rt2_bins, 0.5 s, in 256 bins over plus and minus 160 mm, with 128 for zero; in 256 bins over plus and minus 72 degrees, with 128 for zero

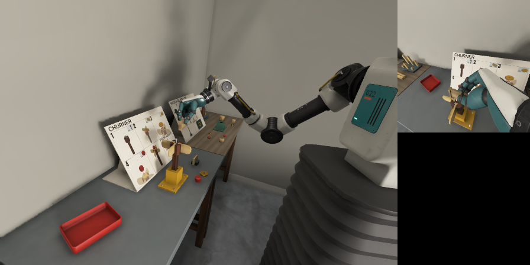R 573 -263 301, 14 63 -77, 98 -22 0, 1, tips 15 37 125, 23 54 125, 6 52 125, -10 43 56, -22 41 51. Base. Camera 474 477 563, 3 -92 -38, -99 -8 11

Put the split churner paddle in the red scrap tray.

0 126 129 130 128 128 128 255 126 127 128 128 128 128 128 128 128 128 128 128 128 128 128 158 178 128
